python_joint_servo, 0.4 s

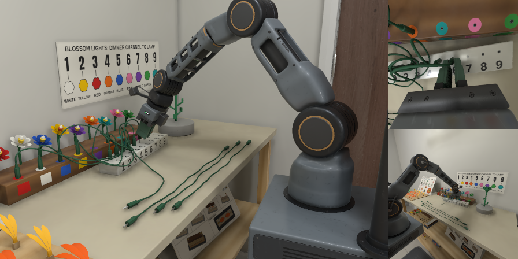R joints 17 32 96 21 26 -36, 612 -139 73, 48 2 -88, 3 -100 -1, 10. Torso joints 391. Base. Camera 51 790 366, 37 -89 -25, -92 -38 0
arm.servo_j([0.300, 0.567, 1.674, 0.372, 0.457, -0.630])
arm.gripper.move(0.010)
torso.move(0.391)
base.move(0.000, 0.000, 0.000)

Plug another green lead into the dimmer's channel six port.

arm.servo_j([0.301, 0.585, 1.680, 0.393, 0.435, -0.654])
arm.gripper.move(0.000)
